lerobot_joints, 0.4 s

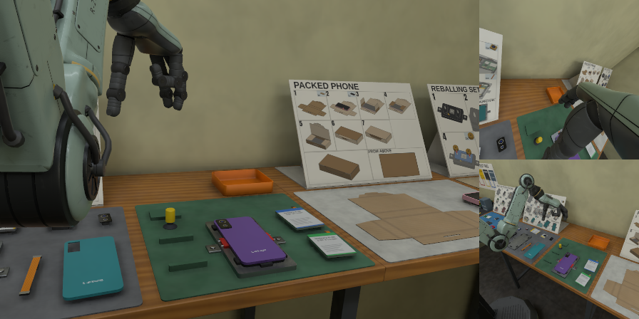R joints -33 18 123 -25 -109 26, 546 229 234, 1 0 -100, 99 -13 1, 115, tips 19 -13 147, 30 125 149, 8 126 150, -13 48 81. Torso joints 705. Camera 1 -201 328, 88 40 -27, 42 -90 5
{"j1.pos": -33.4, "j2.pos": 18.1, "j3.pos": 122.7, "j4.pos": -24.6, "j5.pos": -108.9, "j6.pos": 26.2, "grip.pos": 100, "thumb_x.pos": 19.4, "thumb_y.pos": -13.0, "thumb_z.pos": 147.5, "index_x.pos": 30.4, "index_y.pos": 125.0, "index_z.pos": 149.2, "middle_x.pos": 8.0, "middle_y.pos": 125.7, "middle_z.pos": 149.9, "ring_x.pos": -13.1, "ring_y.pos": 47.9, "ring_z.pos": 81.2, "t1.pos": 705.0}

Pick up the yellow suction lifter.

{"j1.pos": -33.4, "j2.pos": 12.2, "j3.pos": 124.3, "j4.pos": -26.1, "j5.pos": -101.6, "j6.pos": 31.1, "grip.pos": 90, "thumb_x.pos": 19.5, "thumb_y.pos": -4.2, "thumb_z.pos": 148.6, "index_x.pos": 30.3, "index_y.pos": 113.6, "index_z.pos": 149.9, "middle_x.pos": 8.0, "middle_y.pos": 116.8, "middle_z.pos": 149.9, "ring_x.pos": -13.0, "ring_y.pos": 47.8, "ring_z.pos": 80.5, "t1.pos": 704.9}
